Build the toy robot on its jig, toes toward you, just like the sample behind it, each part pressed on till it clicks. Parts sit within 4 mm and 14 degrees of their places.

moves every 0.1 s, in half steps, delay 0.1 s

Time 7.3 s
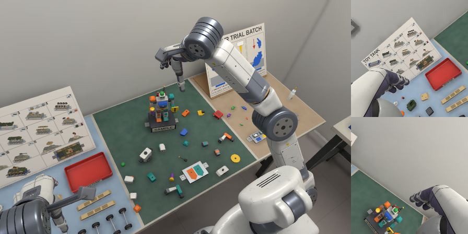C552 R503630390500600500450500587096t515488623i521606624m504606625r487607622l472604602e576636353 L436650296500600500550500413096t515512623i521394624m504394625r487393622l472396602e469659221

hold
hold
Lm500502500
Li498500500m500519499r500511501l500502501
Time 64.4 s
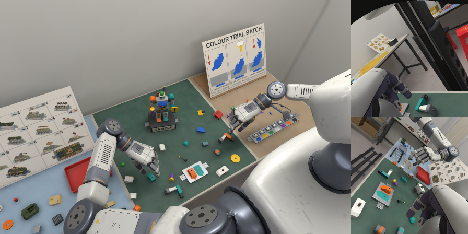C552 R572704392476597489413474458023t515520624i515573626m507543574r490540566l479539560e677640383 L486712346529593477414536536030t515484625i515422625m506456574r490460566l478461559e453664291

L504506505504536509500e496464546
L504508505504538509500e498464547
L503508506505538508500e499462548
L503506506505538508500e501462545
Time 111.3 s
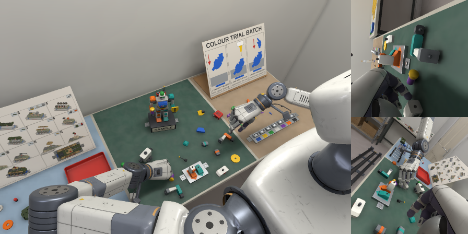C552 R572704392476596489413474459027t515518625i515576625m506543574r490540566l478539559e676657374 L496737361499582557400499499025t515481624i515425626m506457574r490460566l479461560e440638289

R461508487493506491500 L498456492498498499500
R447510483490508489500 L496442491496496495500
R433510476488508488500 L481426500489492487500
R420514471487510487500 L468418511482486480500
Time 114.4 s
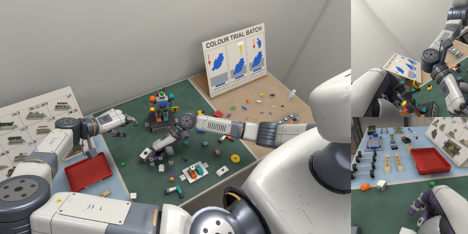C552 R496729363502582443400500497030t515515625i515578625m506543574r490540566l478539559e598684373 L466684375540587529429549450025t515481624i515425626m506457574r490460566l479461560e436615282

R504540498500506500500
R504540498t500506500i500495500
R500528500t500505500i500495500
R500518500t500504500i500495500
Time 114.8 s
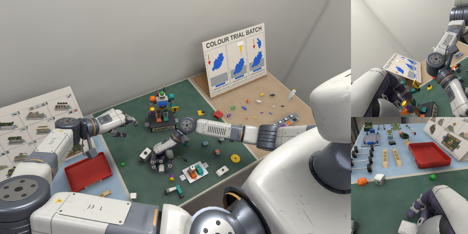C552 R496735362500582443400500499021t515522625i515573625m506543574r490540566l478539559e598686371 L466684375540587529429549450025t515481624i515425626m506457574r490460566l479461560e436615282

R500512500t500504500i500495500
Rt500505500i500495500
Rt500505500i500495500
Rt500505500i500495500
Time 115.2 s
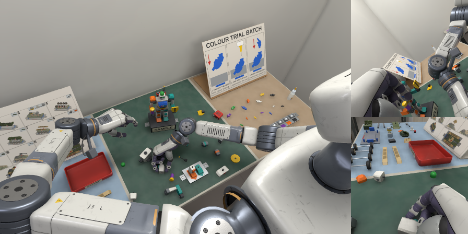C552 R496738362500582443400500499013t515528625i515567626m506543574r490540566l478539559e598686370 L466684375540587529429549450025t515481624i515425626m506457574r490460566l479461560e436615282

Rt500505500i500494500
Rt500506498i500493498
Rt502520493i503480493m500500498r500500498l501501498
Rt504532486i506469485m500500497r500500497
Rt504535484i507467484m500500497l501501497
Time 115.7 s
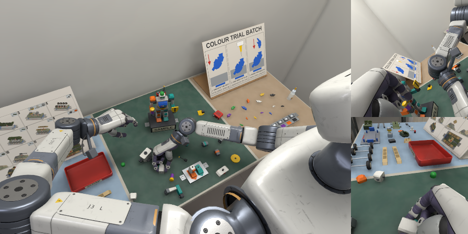C552 R496738362500582443400500499008t515530624i515564625m506543574r490540566l479539559e598686370 L466684375540587529429549450025t515481624i515425626m506457574r490460566l479461560e436615282

Rt504535484i507466483m500500497r500500497
Rm500500497r500500497l500500498
R500498500m500500497r500500497l500500498
R500488500m500500497r500500497l500500498
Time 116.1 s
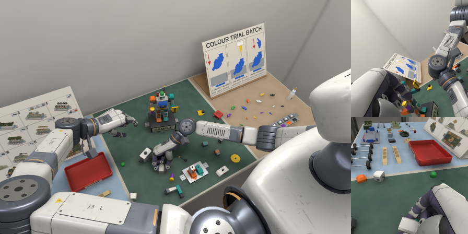C552 R496738362500582443400500499007t515531624i515563625m506544569r490540561l479540555e598686370 L466684375540587529429549450025t515481624i515425626m506457574r490460566l479461560e436615282

R500474500
R501456503503496502500m500500497r500501497l500501498
R504446505507490504500
R509456505509480508500m500500497l500501498
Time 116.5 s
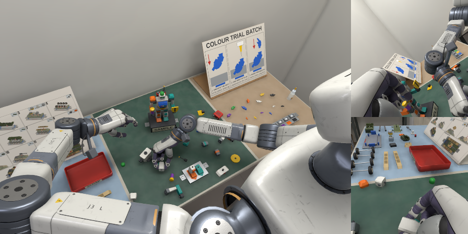C552 R496732363500583444400499498007t515531624i515563625m506544566r490541559l479540553e599685372 L466684375540587529429549450025t515481624i515425626m506457574r490460566l479461560e436615282

R510470506512472514500m500501498r499501499
R514480508514468515500
R517484507516468516500
R518486506515468518500m500500499r500501499l500501499
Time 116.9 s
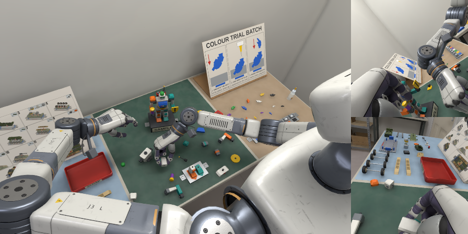C552 R499725365502589454403490477008t515532624i515563625m507545563r490542557l478541551e600683376 L466684375540587529429549450025t515481624i515425626m506457574r490460566l479461560e436615282

R519490504515468518500
R520492505513470517500
R523492504512470519500
R523492504513468522500
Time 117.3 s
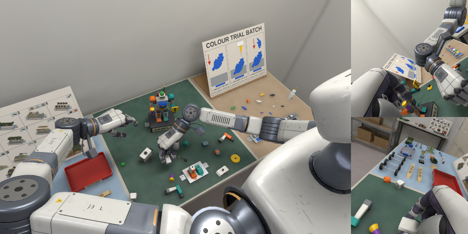C552 R503723366500593464413482454008t515532624i515563625m507545563r490543556l478542551e601681378 L466684375540587529429549450025t515481624i515425626m506457574r490460566l479461560e436615282

R523494504513468522500
R524496503512470519500
R524496503511472521500
R525496501510470522500
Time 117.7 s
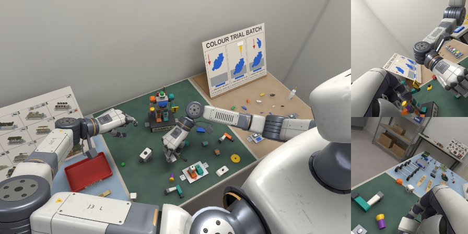C552 R508721367492596472430475434008t515532624i515563625m507545563r490543556l478542551e604681380 L466684375540587529429549450025t515481624i515425626m506457574r490460566l479461560e436615282

R527496502512470523500
R527496502512472523500
R527498502510472522500
R528498503510472522500
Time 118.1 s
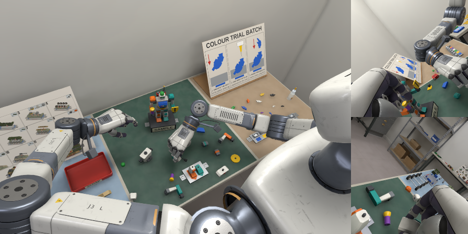C552 R513721368481595478450471418007t515532624i515563625m507545563r490543556l478542551e609681380 L466684375540587529429550450025t515481624i515425626m506457574r490460566l479461560e436615282

R527498502509472524500
R528498500509472524500
R528500500509472524500
R528500500510472527500
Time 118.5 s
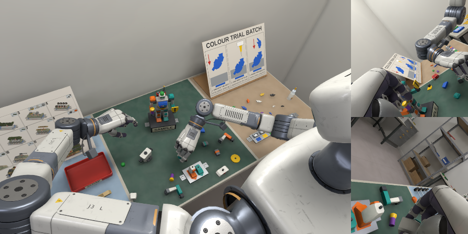C552 R518720368468592479474470408007t515532624i515563625m507545563r490543556l478542551e614681381 L466684375540587529429550450025t515481624i515425626m506457574r490460566l479461560e436615282

R528500500508474526500
R527500497508472526500
R527502497508474526500
R526504499507474527500
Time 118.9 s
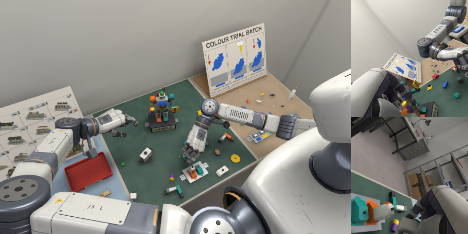C552 R524720368455586477499474403007t515532624i515563625m507545563r490543556l478542551e619682380 L466684375540587529429549450025t515481624i515425626m506457574r490460566l479461560e436615282

R528502500507474527500
R526502499507474527500e523498504
R527504497507474527500
R526506499507476527500
